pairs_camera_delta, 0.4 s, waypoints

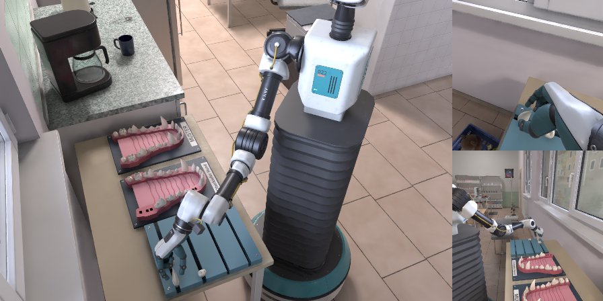R -157 371 1195, 15 93 33, -93 25 -28, 17, tips 15 24 125, 15 69 126, 6 43 74, -10 40 66, -22 39 60. Base. Camera 1145, 0 -72 -69

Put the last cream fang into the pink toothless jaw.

position x=+0 y=+14 z=+14 rotation rx=+0.1 ry=+0.0 rz=+0.0 grip=-4 thumb thumb_x=+0 thumb_y=+3 thumb_z=+0 index index_x=+0 index_y=-3 index_z=+0 middle middle_x=+0 middle_y=+0 middle_z=+0 ring ring_x=+0 ring_y=+0 ring_z=+0 little little_x=+0 little_y=+0 little_z=+0 | base forward=+0 left=+0 turn_left=+0.0
